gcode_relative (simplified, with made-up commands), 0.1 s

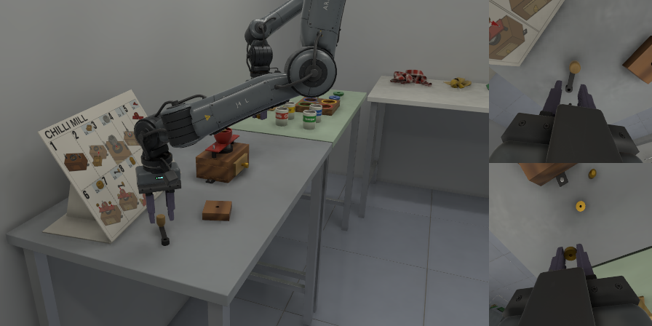R 386 -212 131, 0 0 -100, 98 -22 0, 24. L 364 437 62, 0 0 -100, -74 -68 0, 34. Base. Camera -202 1199 581, 38 -84 -38, -91 -42 0

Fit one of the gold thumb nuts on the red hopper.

T1 G91 G1 X2.2 Y25.6 Z9.7 A0.0 B-0.1 C9.2 S0.2
